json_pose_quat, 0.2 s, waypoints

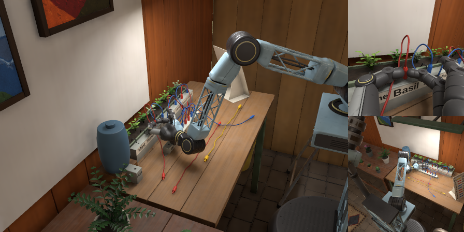R 892 224 899, 92 -39 -2, -39 -92 -1, 4, tips 0 -16 157, 30 95 176, 0 11 160, -30 95 176. Base. Camera 168 1403 1750, 40 -76 -51, -90 -44 -3
{"arm": {"position": [0.892, 0.224, 0.899], "rotation": [0.137, 0.701, -0.145, 0.685], "gripper": 0.004, "thumb": [0.000, -0.016, 0.157], "index": [0.030, 0.095, 0.176], "middle": [0.000, 0.011, 0.160], "ring": [-0.030, 0.095, 0.176]}, "base": [0.000, 0.000, 0.000]}

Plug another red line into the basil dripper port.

{"arm": {"position": [0.892, 0.224, 0.886], "rotation": [0.137, 0.702, -0.144, 0.684], "gripper": 0.000, "thumb": [0.000, -0.003, 0.149], "middle": [0.000, -0.011, 0.146], "ring": [-0.030, 0.096, 0.176]}}
